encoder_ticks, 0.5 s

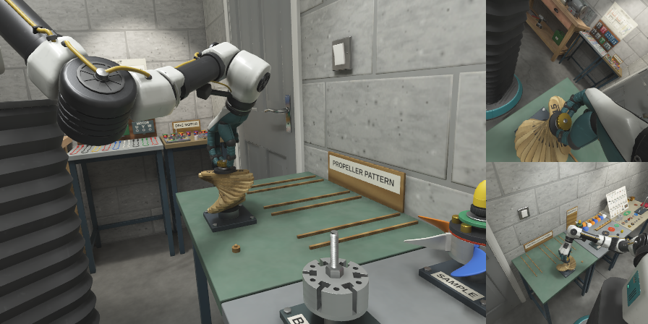R joints 8 43 101 79 -90 -63, 400 -337 153, 0 0 -100, 24 97 0, 30, tips 15 22 124, 24 67 125, 6 67 126, -10 40 66, -21 39 59. Torso joints 460. Base. Camera -148 -867 322, 74 63 -22, 64 -77 -7
2143,2542,3196,2947,1018,1332,30,15,22,124,24,67,125,6,67,126,-10,40,66,-21,39,59,460,0,0,2048

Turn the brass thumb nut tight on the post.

1925,2562,3407,2566,1326,2038,12,16,38,121,23,61,123,6,60,123,-10,40,63,-21,39,56,460,0,0,2048
